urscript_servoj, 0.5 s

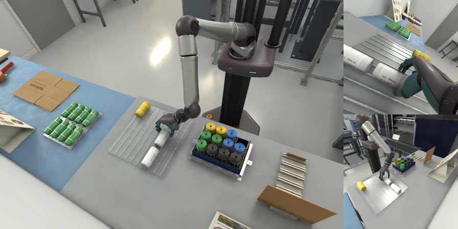R joints 41 65 34 94 76 -64 -25, 551 -270 39, 20 -14 -97, -11 -99 12, 54, tips 15 12 124, 23 81 125, 6 81 125, -10 40 66, -21 39 59. Torso joints 755. Base. Camera 1073 85 955, -55 -31 -78, -37 92 -11
servoj([0.7153, 1.1341, 0.5961, 1.6340, 1.3270, -1.1201, -0.4366])
rq_move(112)
set_thumb([0.015, 0.012, 0.124])
set_index([0.023, 0.081, 0.125])
set_middle([0.006, 0.081, 0.125])
set_ring([-0.010, 0.040, 0.066])
set_little([-0.021, 0.039, 0.059])
set_torso([0.755])
set_base([0.000, 0.000, 0.0000])

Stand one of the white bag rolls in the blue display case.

servoj([0.7100, 1.1507, 0.5873, 1.6278, 1.3151, -1.1171, -0.4236])
rq_move(137)
set_thumb([0.015, 0.015, 0.124])
set_index([0.023, 0.077, 0.125])
set_middle([0.006, 0.077, 0.125])
set_base([0.000, 0.000, 0.0005])
